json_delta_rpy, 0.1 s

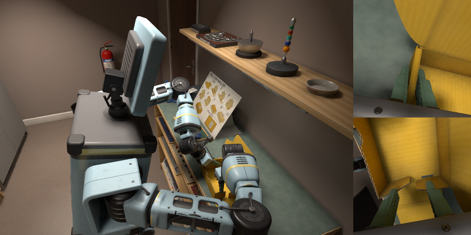R 433 -127 67, 1 0 -100, 100 -1 1, 46. L 468 56 35, 71 -3 -70, -3 -100 1, 13. Base. Camera 79 -664 848, 21 81 -55, 96 -27 -3

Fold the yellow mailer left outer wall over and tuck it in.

{"right": {"grip": 0.43}, "left": {"position": {"x": 0.5, "y": 0.3, "z": -2.4}, "grip": 0.09}}
